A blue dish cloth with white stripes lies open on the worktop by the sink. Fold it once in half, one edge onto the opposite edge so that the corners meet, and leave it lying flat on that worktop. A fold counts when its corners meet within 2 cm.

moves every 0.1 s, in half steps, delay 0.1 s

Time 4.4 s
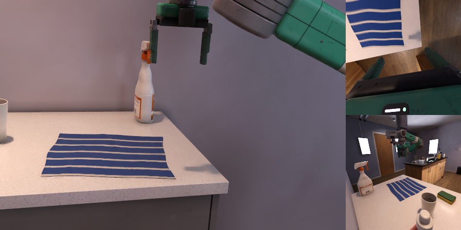C515 R502534488500600500596500528110e526496408

hold
B500503497
B500512488
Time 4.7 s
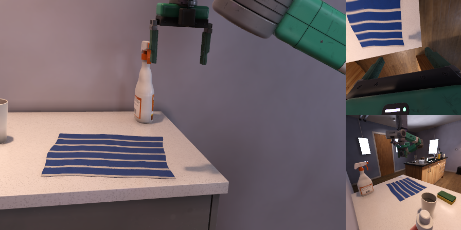C515 R502534488500600500596500528110e526496408

B500523477
B499535466
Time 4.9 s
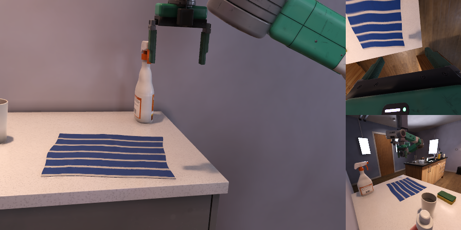C515 R500534491500600500597500525110e520496409

B498545456
B497553448
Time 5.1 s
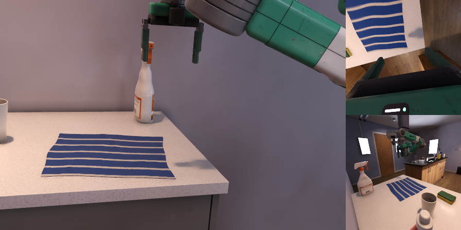C515 R495534494500600500598500518110e510496412

B494558443
B491562439
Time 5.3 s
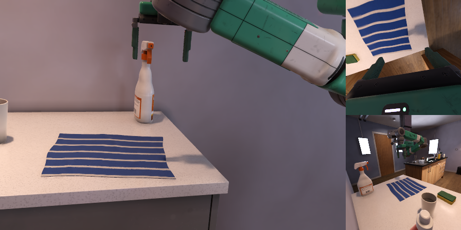C515 R488534499500600500600500509110e497496415

B488563438
B485561438
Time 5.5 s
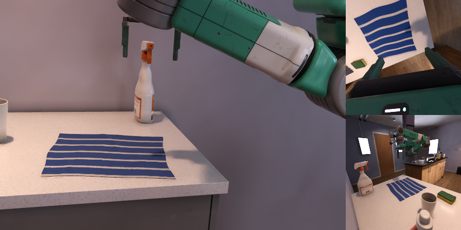C515 R482534504500600500600500500110e482496419

B484556442
B483550448
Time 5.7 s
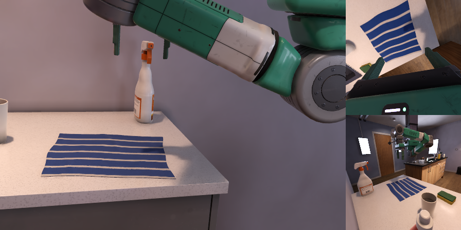C515 R477534507500600500600500491110e470496423

B483542455
B485533464
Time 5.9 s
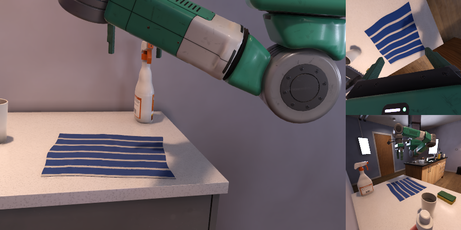C515 R473534509500600500599500483110e460496426

B489523475
B494512486
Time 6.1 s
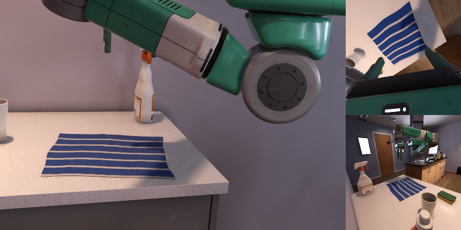C515 R472534510500600500598500479110e455496428

hold
hold
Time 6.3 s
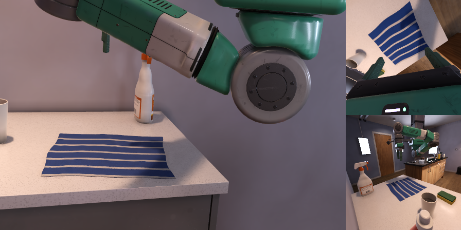C515 R472534511500600500598500478110e454496428

hold
hold
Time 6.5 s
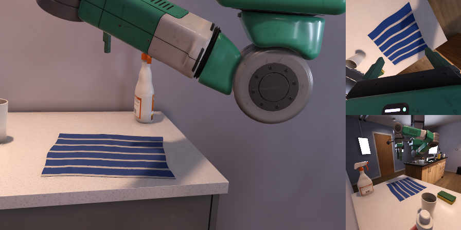C515 R472534511500600500598500479110e454496428

hold
R516526484500488500491
R530552470500478500479
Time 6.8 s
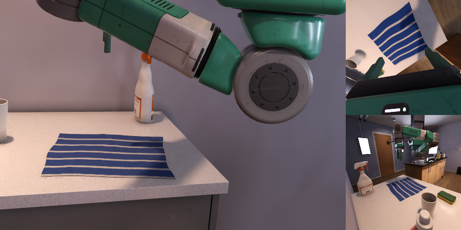C515 R472535511500600500598500479110e454496427

R540572458500470500500e487518463
R542576457500468500488e489516462
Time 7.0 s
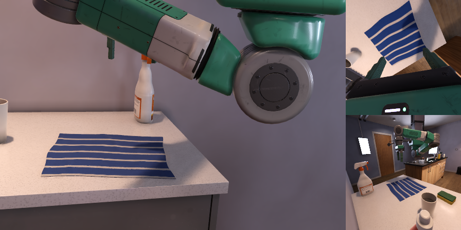C515 R476541507500600500599500489089e452498424

R545580454499466498500e490518467
R543580455499466498489e491520471
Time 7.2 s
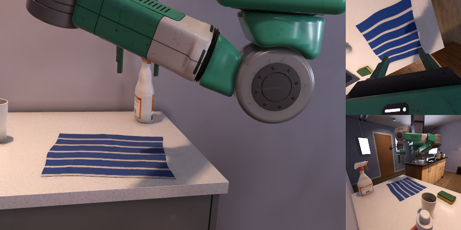C515 R480549502499600500600501500078e451500420

R543582455500466500500e491520471
R542580457500466500488e492520478
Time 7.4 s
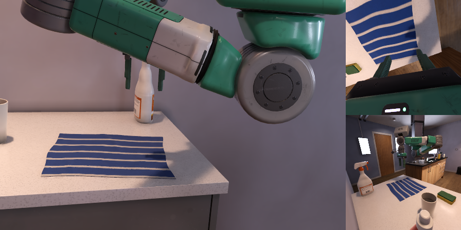C515 R484558498499600500599501513067e451502418

R540582458499466498500e492520481
R537584461500466497489
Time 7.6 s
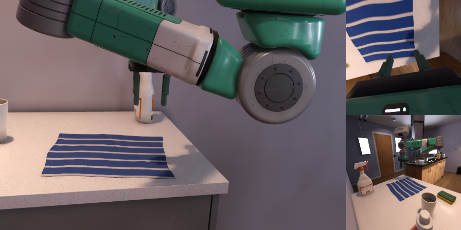C515 R489566493499600500597501525055e450504416

R537584463502466499500
R534584466500468500492
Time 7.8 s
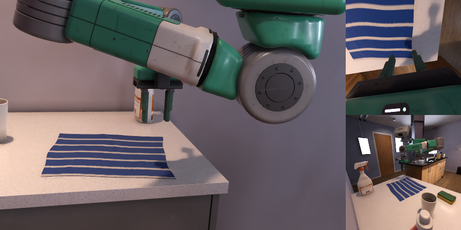C515 R493575489500600500593500537044e449507415

R528578474500472500500
R519566482500476500500e495526507
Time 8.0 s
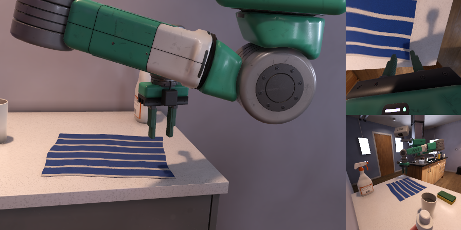C515 R496584486500600500588500547036e448511415

R508538491500486500500
R503514497
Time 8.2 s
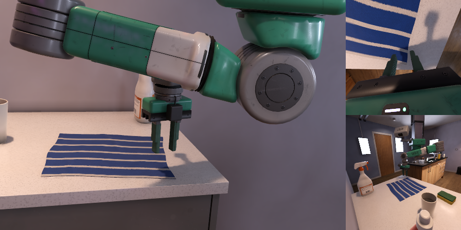C515 R498590484500600500584500554036e448513416

hold
hold
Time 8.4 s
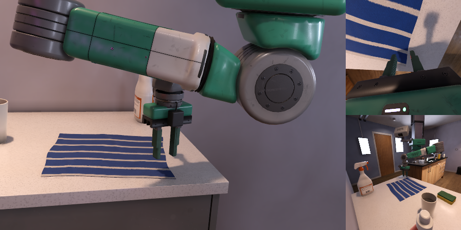C515 R498591484500600500584500554036e448513416

R499518498
R497538497
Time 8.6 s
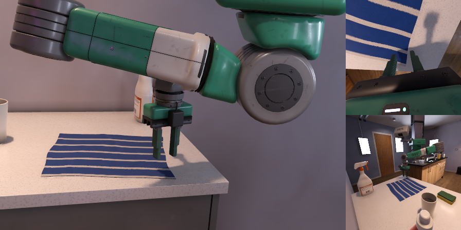C515 R498591484500600500584500554036e448513416

R500542497
R499532498
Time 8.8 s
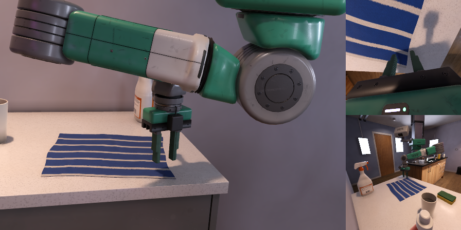C515 R498596484500600500584500554036e447516417

R500520500
R500512500500500500491
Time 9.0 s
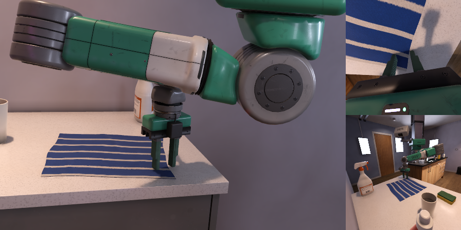C515 R498599484500600500584500554036e447518417

R497508497
R493508495500500500490
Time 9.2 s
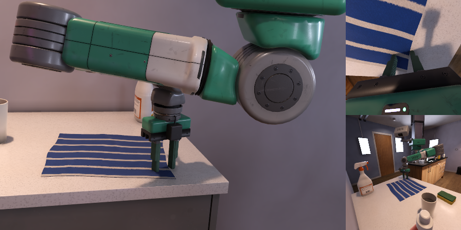C515 R498599484500600500584500554027e447518417

R491508492
R491508492500498500491
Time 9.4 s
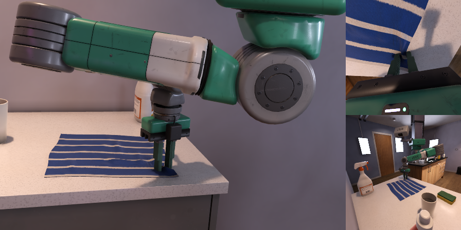C515 R497599484500600500584500554018e447518416

R489508491
R491508492499500498495
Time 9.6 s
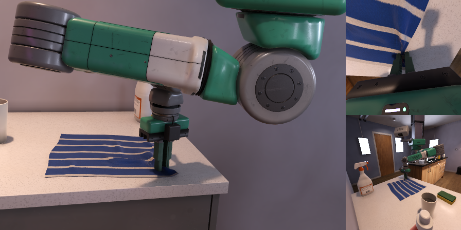C515 R496599483500600501584500555008e447518414

R489508491
R489508491
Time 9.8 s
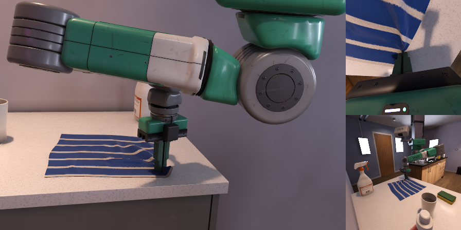C515 R495599482500600501584499555002e447518413

R492508491498500501500
hold
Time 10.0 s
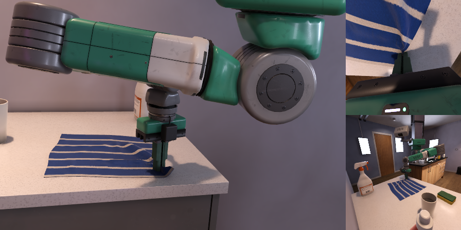C515 R494599482501600501584499554002e447518412

R499508496498500501490
R499506496
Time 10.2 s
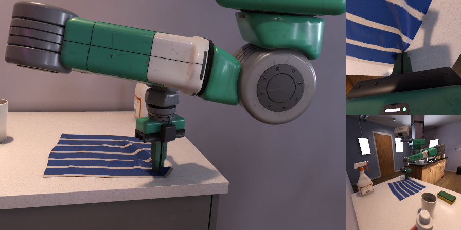C515 R494599482500600500584500554002e447518412

R499500496e500492500
R497492497e500488497
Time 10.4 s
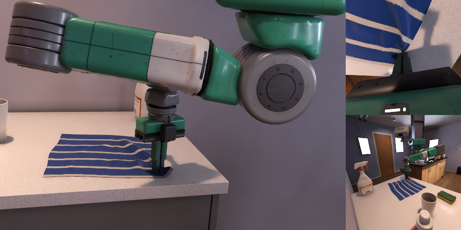C515 R494599482500600500584500554002e447517412

R490468498499500498500e504476489
R482444500496502498500
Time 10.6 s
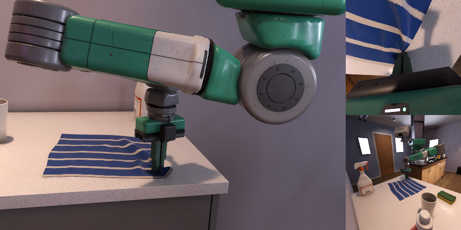C515 R494598481500600500584500554002e448515411

R475440498486512496500
R472444498476522494500
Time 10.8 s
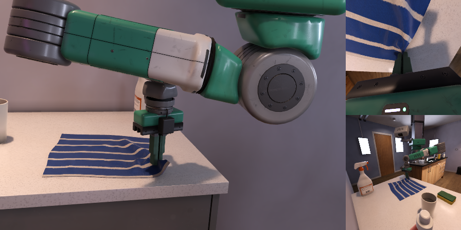C515 R492591481501600498585501553002e448511410

R468450496472526492500
R462454495472526492500
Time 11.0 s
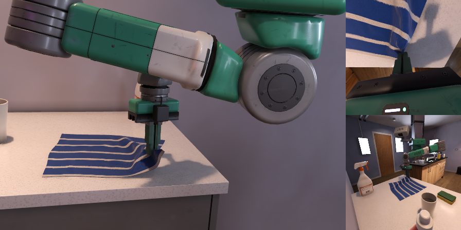C515 R489586481503599489589503545002e449509412

R456460495469528492500
R452466496469528492500
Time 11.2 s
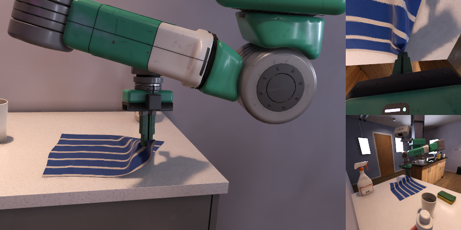C515 R484581480504598479593504536002e449507415

R449474496471528493500
R447480493471528493500e505490537
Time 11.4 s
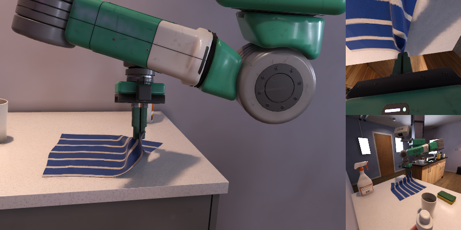C515 R479578480505595468596504527002e449507419

R444486492471528493500e505492537
R441490492471528493500e511482543
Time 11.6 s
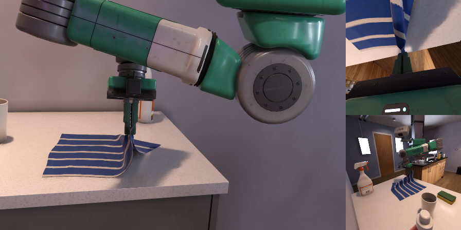C515 R474576479504591458599503516002e450506423

R441494492471528493500e514476548
R444494495472526495500e512484542
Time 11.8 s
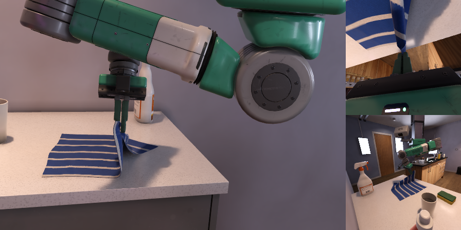C515 R468575478502586448600502507002e451503427

R463498497483516499500
hold
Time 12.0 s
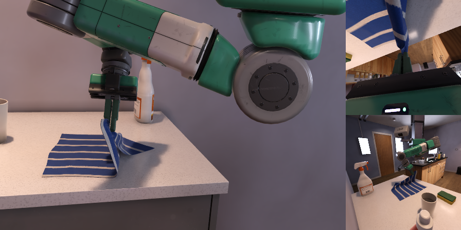C515 R462574478499581441600500498002e452503430

R499502498500502500500
hold
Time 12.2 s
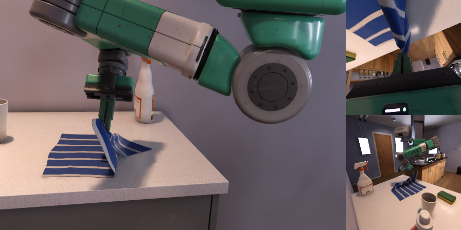C515 R462575477498580440600500497002e452503430

R500500500500500500500
hold
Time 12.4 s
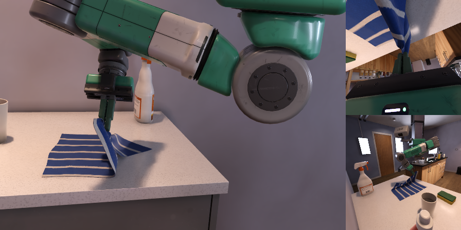C515 R462574477498580440600500497002e452503430

hold
R480510498505514496500
R459518495511526491500
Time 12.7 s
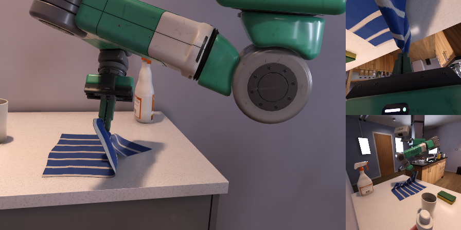C515 R461575478497580441600499494002e452504430

R450526490517530489500
R451528492520528486500
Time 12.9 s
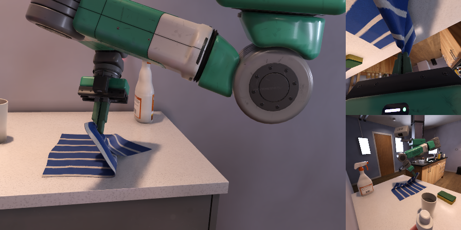C515 R455578477495584446598495483002e450505425

R455532493523524483500
R458532494526520481500e491520440
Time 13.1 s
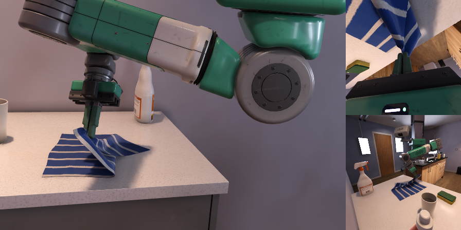C515 R450581476495588453596491474002e449508420

R461536494529514478500
R464538494530508477500
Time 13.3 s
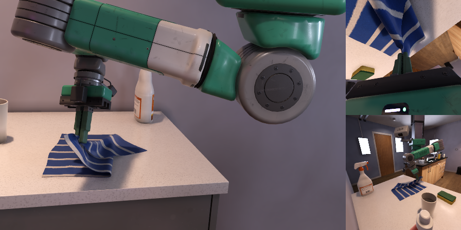C515 R446584475500592462594487467002e448510414

R466544494529504475500
R469546495527500477500
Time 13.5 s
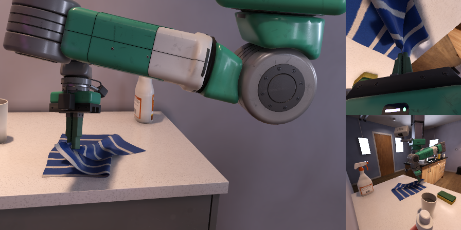C515 R443589475508595471592482464002e448516407

R476546497523496478500
R482540497520494480500
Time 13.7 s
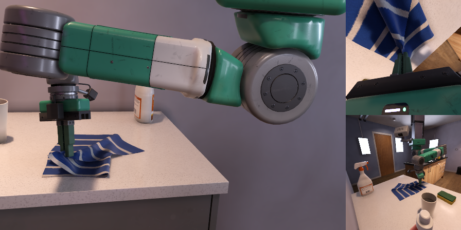C515 R440593474516597480590478464002e447521403

R489524499512496490500
hold
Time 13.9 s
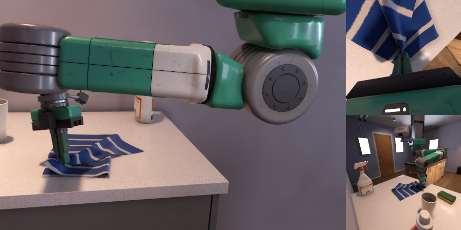C515 R439596474521597485590475464002e448525400

hold
hold
